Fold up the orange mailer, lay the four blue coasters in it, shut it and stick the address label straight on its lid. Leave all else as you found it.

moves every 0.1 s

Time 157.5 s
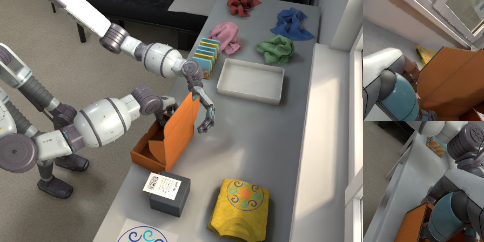C548 R485766487516598492550499587017t522539653i530576654m505577654e374710403 L512754473455536418412497547052t524478653i530406655m506406655e419739593

L500511501
L500501502
L503491507
L508484517t477500496
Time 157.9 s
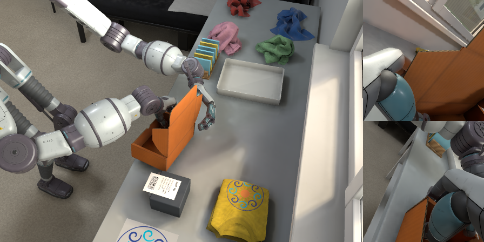C548 R486765487516598493550498587017t522539653i530576654m505577654e374710403 L512750475456537419412498547051t506477651i530406655m506406655e419738595

L514481527t482500497
Rt500499500m501498499 L520480536t492500499
Rm501497499 L518479541501500498500t508501502e508487526
Rm500499500 L506476541504500497500t523501504e505487536
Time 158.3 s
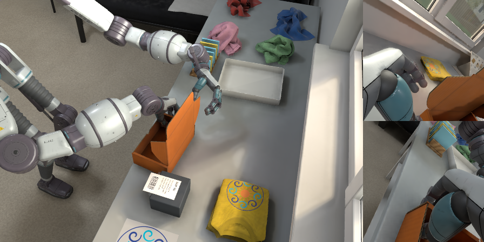C548 R486766486516598492550499587017t521539653i530577654m506577654e374710403 L519742490457539419412500547052t501478651i530406655m506406655e422734603

L492474541507500495500t523500504
L477474539511501494500t515500502
L475478530510501495500
L485489515
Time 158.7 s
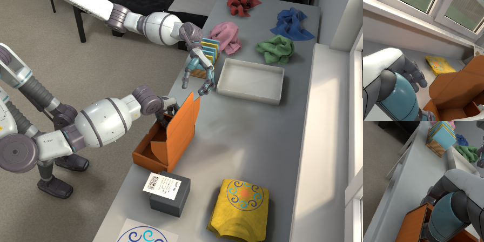C548 R486766487516598492550499587017t521539653i530576654m505576654e374710403 L511732505460553425412500547052t521479654i530406655m506406655e421729623

hold
L501501499500500500500
hold
hold
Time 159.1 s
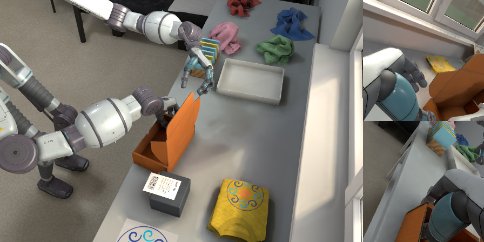C548 R486766486516598493550499587017t521539653i530576654m505576654e374710403 L511732505460553425412500547052t521479654i530406655m506406655e420729624

R500498501t500497500i500504500m500504500 L500499501502505496500
R500497500t500493500i500507500m500507500 L500498501504509492500
Rt500490500i500510500m500510500 L500497501505511491500
Rt500489500i500510500m500511500 L499498501506511491500
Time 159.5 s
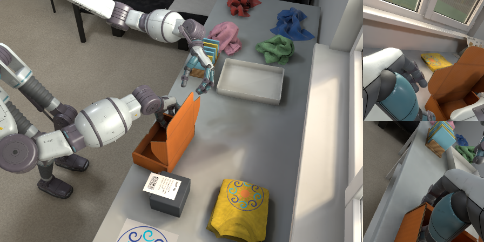C548 R486765486516598492550499587033t521531653i530585654m505585654e374710403 L511732505458561433418506558052t521479654i530406655m506406655e423726623

Ri500507500 L498497501505511490500
L498498501505511490500
L498498501505511491500
R500498500 L499497501506511491500
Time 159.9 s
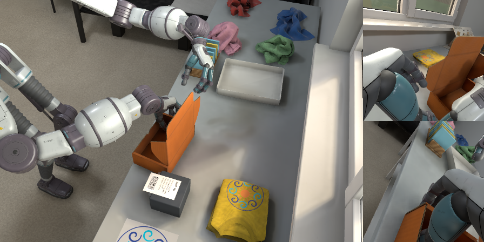C548 R486765487516598492550499587044t521526653i530590654m505591654e374710403 L510731506457572445430512570052t521479654i530406655m506406655e428723622

R499484501e502491495 L498497501506511491500
R498469501e504486492 L498497501505512490500
R497461501e504484491 L498497501505511490500
R495462500501501501500 L497498501505511491500
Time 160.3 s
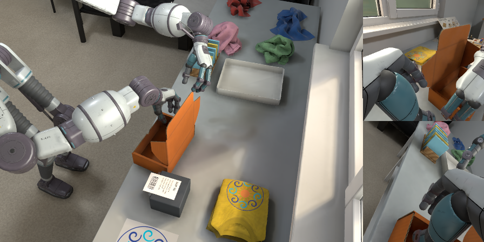C548 R485753487516598493550498587044t521526653i530590654m505591654e375705400 L509730507461582458445516582052t521479654i530406655m506406655e432718620

R492459494501503502500 L498497501505511491500
R487460486502505503500 L498497501505511491500
R480462475503509505500 L497497500505511491500
R474464464505514507500 L496497500505511490500
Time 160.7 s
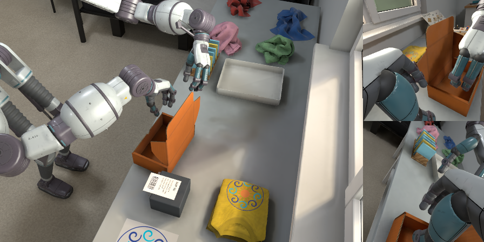C548 R478736479510599495559498581044t521526653i530590654m505591654e372699393 L508729508466589470461516591052t521479654i530406655m506406655e436715619

R471467458505516508500 L497497501505511490500
R470471454505517508500e463479469 L497497501506511491500
R472478449504518506500e458479469 L497498501506511491500
R475486444502520503500e453481471 L497497501505511491500
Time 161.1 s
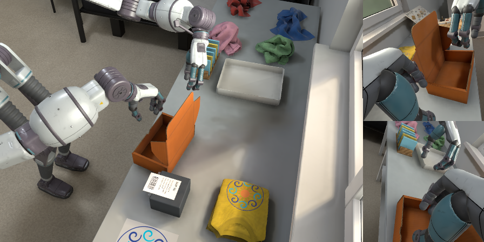C548 R465725459501600500578499563044t521526653i530590654m505591654e356691381 L507728509476595482478513597052t521479654i530406655m506406655e439711618

R476493441501521502500 L496498502505511491500
R478495438500522501500 L496496502505511490500
R479497438500522501500 L496496502505511490500
R479498438500522500500 L496497503505511491500
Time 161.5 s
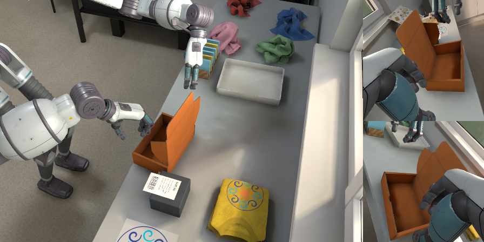C548 R456723434500600501594500535044t521526653i530590654m505591654e334684371 L506727510487599492495508600052t521479654i530406655m506406655e441708618

R479497438499522500500 L496495504505511491500
R478497438499522500500e455473488 L495494506505511491500
R478497439499521500500e458472490 L492490511504509493500
R480497443499520500500e463475493 L491486516503506495500
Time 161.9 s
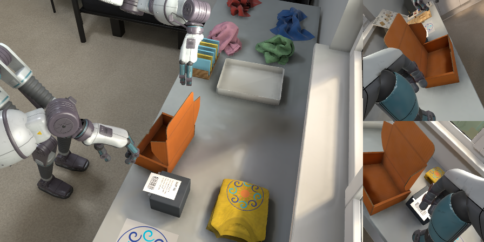C548 R447722408500600500600500504044t521526653i530590654m505591654e315673366 L504724514499600499510501599052t521479654i530406655m506406655e443704620

R487499465500513500500 L493490512
hold
R501502499
hold
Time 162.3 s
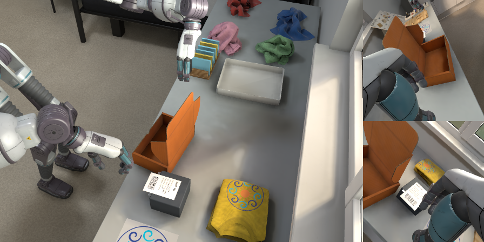C548 R445721402500600501600500496044t521526653i530590654m505591654e309669365 L503722516500600500512500599052t521479654i530406655m506406655e442703623

hold
R499500501
R498499501
R497499501 L500499500
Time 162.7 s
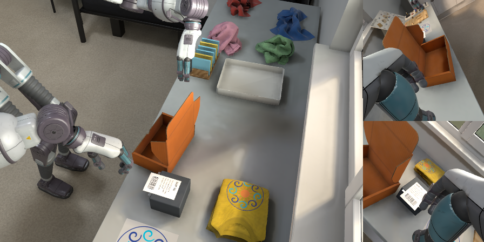C548 R444721402500600501600500497044t521526653i530590654m505591654e309669365 L503722516500600500512500599052t521479654i530406655m506406655e443703623

R498499501 L500499500
R499500501
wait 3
Lt500502500i499497501m500502499
Lt500510501i497487502m500517490
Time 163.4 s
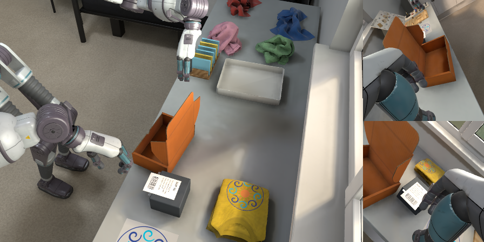C548 R444721402500600501600500497044t521526653i530590654m505591654e308669365 L503722516500600500511500599053t521479654i530405655m506406655e443703623

Lt500523501i494475501m501535468
Lt501530499i493474499m502535454
Li494478496m501519456
Lt501514497m501506474
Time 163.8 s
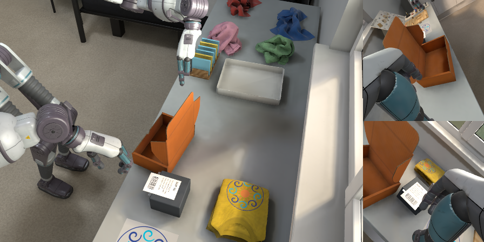C548 R444721402500600501600500497044t521526653i530590654m505591654e308669365 L503722516500600500511500599077t521508654i523376655m507444609e443703623

Lm501501486
Lm501501493
Lm500501495
Li500501500
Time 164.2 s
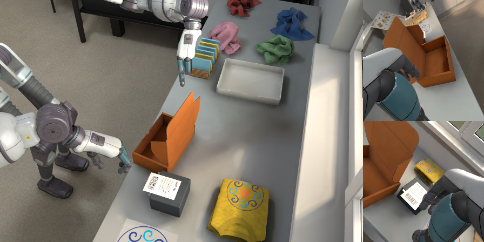C548 R444721402500600501600500497044t521526653i530590654m505591654e308669365 L503722516500600500511500599085t522514652i521372653m508445594e443703623

L507502514501491495500t500496501i500504501m500500499
L516504534502479489500i500505501
L520505547502471485500t500495501i500503500
L519505549503468485500t500494500i500500499
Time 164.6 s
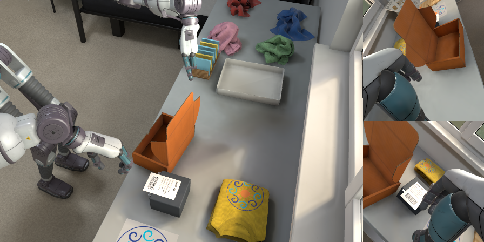C548 R444721402500600501600500497044t521526653i530590654m505591654e308669365 L509723528512599504486498599075t522509653i522382656m508446593e436703635

L517505546504468486500t500495501i500498499m500500499
L516505542506468487500t500499500i500492498m500501500
L514505539507467489500t500499500i500495498m500500501
L513504538508466490500t500493501i500499500m500500499
